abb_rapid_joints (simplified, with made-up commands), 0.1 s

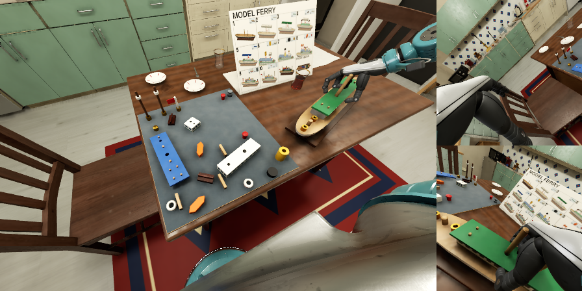R joints 116 95 -102 67 126 -72 -45, 437 -608 93, -8 25 -97, 96 27 -1, 39, tips 15 10 115, 16 85 116, 6 45 63. L joints 142 73 -64 107 97 -113 36, 417 380 400, 0 0 -100, -100 0 0, 96, tips 15 12 123, 21 -106 124, 4 -106 125. Torso joints 158. Base. Head -26 54. Camera 203 -32 439, 52 -25 -81, -43 -90 0
T_ROB_R: MoveAbsJ [116.2,94.6,-102.2,66.7,126.2,-71.6,-45.1], v10, fine, tool0;
T_ROB_R: g_MoveTo 39.4;
T_ROB_R: Set_thumb [15.2,10.4,114.7];
T_ROB_R: Set_index [16.3,84.9,116.2];
T_ROB_R: Set_middle [6.1,44.6,63.3];
T_ROB_L: MoveAbsJ [141.5,72.8,-64.2,107.3,97.3,-113.5,36.0], v10, fine, tool0;
T_ROB_L: g_MoveTo 96.0;
T_ROB_L: Set_thumb [15.2,12.0,123.1];
T_ROB_L: Set_index [21.2,-105.7,124.2];
T_ROB_L: Set_middle [4.1,-106.2,125.3];
Set_torso [158.0];
Set_base [0.0,0.0,0.0];
Set_head [-25.7,54.4];

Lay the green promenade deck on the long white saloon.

T_ROB_R: g_MoveTo 40.4;
T_ROB_R: Set_thumb [15.1,9.9,115.7];
T_ROB_R: Set_index [16.3,85.4,117.1];
T_ROB_R: Set_middle [6.1,43.7,68.8];
Set_base [0.0,-0.1,0.0];
Set_head [-25.6,54.4];
